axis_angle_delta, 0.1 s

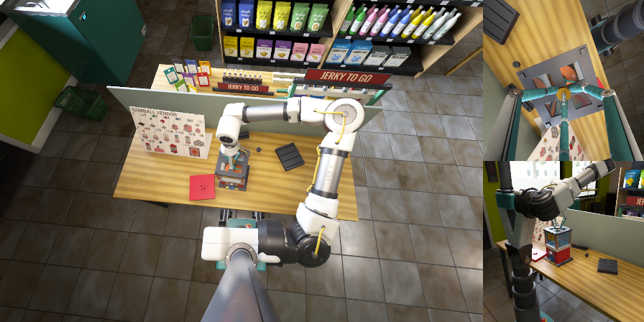R 387 56 278, 0 0 -100, -51 86 0, 25, tips 0 -18 198, 18 9 199, -14 11 199. Base. Camera 59 -2 1126, 36 1 -93, 3 -100 0

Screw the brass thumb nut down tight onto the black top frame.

position: -0.1 0.0 0.1; rotation: 0.27 -0.08 -0.96 0.2; gripper: 2.6; thumb: 0.0 -0.1 0.0; index: 0.1 0.1 0.0; middle: -0.1 0.1 0.0
base: 0.0 0.0 0.0
